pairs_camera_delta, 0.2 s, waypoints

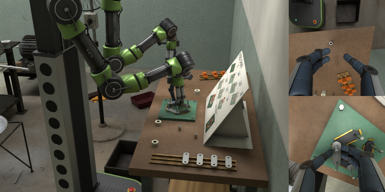R 153 24 1726, 2 90 44, 44 38 -81, 18, tips 0 -18 145, 12 18 146, -12 16 146. L 155 -188 2017, 3 90 44, 35 -42 84, 33, tips 0 26 145, 12 -25 147, -12 -25 147. Base. Camera 820, -3 -90 -44

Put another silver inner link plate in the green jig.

R: position x=+0 y=+0 z=+0 grip=-15 thumb thumb_x=+0 thumb_y=+4 thumb_z=-1 index index_x=+0 index_y=-3 index_z=-1 middle middle_x=+0 middle_y=-3 middle_z=-1 | L: position x=+0 y=+1 z=-3 rotation rx=+0.0 ry=+0.2 rz=+0.1 grip=-1 thumb thumb_x=+0 thumb_y=+0 thumb_z=+0 index index_x=+0 index_y=+1 index_z=+0 middle middle_x=+0 middle_y=+0 middle_z=+0
